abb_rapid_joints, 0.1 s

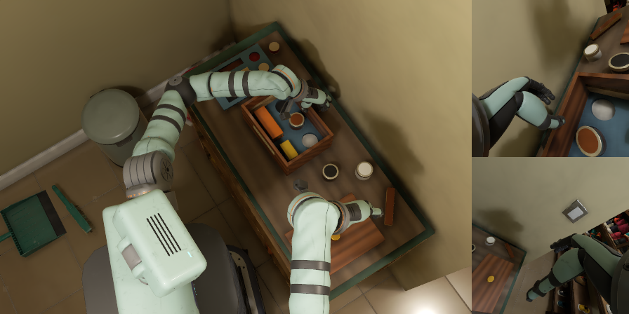R joints 140 46 -90 91 -110 97 -135, 475 -2 470, 0 0 -100, 100 0 0, 81, tips 13 -10 103, 18 89 104, 3 90 105. L joints 28 63 -9 100 82 -83 38, 529 392 138, 0 0 -100, -99 13 0, 35, tips 13 -15 104, 18 -63 105, 3 -63 106. Torso joints 253. Base. Camera 273 -203 1615, 0 33 -95, 97 -24 -8
T_ROB_R: MoveAbsJ [139.6,45.8,-90.3,91.0,-109.8,97.2,-135.1], vmax, fine, tool0;
T_ROB_R: g_MoveTo 80.6;
T_ROB_R: Set_thumb [12.6,-10.3,103.3];
T_ROB_R: Set_index [17.8,89.0,104.3];
T_ROB_R: Set_middle [3.4,89.6,105.3];
T_ROB_L: MoveAbsJ [27.5,62.6,-8.8,100.2,81.8,-83.3,38.4], vmax, fine, tool0;
T_ROB_L: g_MoveTo 35.0;
T_ROB_L: Set_thumb [12.8,-15.4,104.5];
T_ROB_L: Set_index [17.6,-62.9,105.1];
T_ROB_L: Set_middle [3.1,-63.0,105.6];
Set_torso [253.1];
Set_base [0.0,0.0,0.0];

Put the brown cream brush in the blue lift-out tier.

T_ROB_R: MoveAbsJ [139.6,45.8,-90.2,91.0,-109.8,97.1,-135.0], vmax, fine, tool0;
T_ROB_L: MoveAbsJ [35.7,56.7,-15.4,99.1,78.6,-86.8,42.2], vmax, fine, tool0;
T_ROB_L: Set_thumb [12.9,-15.3,104.5];
T_ROB_L: Set_index [17.6,-62.6,105.3];
T_ROB_L: Set_middle [3.0,-63.0,105.6];
Set_base [0.1,0.0,0.0];
